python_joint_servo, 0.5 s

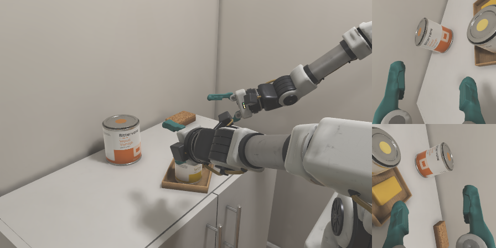R joints -84 -5 -71 134 -45 -27 -51, 485 -20 164, 77 53 -34, 37 5 93, 72. L joints 115 47 109 144 13 -10 -139, 455 192 164, 89 -30 -34, -37 -5 -93, 72. Torso joints 496. Camera 51 668 483, 57 -72 -40, -79 -62 0
right.servo_j([-1.467, -0.088, -1.247, 2.346, -0.780, -0.475, -0.898])
right.gripper.move(0.072)
left.servo_j([2.008, 0.818, 1.910, 2.519, 0.231, -0.169, -2.434])
left.gripper.move(0.072)
torso.move(0.496)

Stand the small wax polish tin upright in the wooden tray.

finish()
